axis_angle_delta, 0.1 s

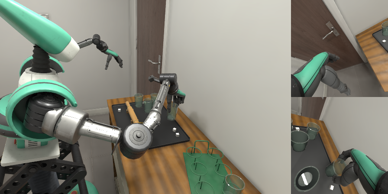R 641 -124 928, 0 -1 -100, 90 44 0, 50, tips 15 13 124, 24 78 126, 6 78 125, -10 40 60, -21 39 55. L 505 416 1022, 0 0 -100, -100 -7 0, 96, tips 15 12 123, 21 -104 125, 4 -107 126, -13 -107 122, -28 -103 103. Base. Camera 117 -775 1387, 43 79 -44, 88 -47 2

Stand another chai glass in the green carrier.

right position: -0.5 -5.1 2.0; rotation: -0.07 0.97 -0.23 0.1; gripper: 3.5; thumb: 0.1 1.5 -0.2; index: -0.1 -0.8 -0.1; middle: 0.0 -0.7 -0.1; ring: 0.0 0.1 -0.3; little: 0.0 0.0 -0.1
left position: -0.1 0.0 0.0; thumb: 0.0 -0.1 0.0; index: 0.0 -0.2 0.0; middle: 0.0 0.0 0.0; ring: 0.0 0.1 0.0; little: 0.0 -0.2 -0.1
base: 0.0 0.0 0.0
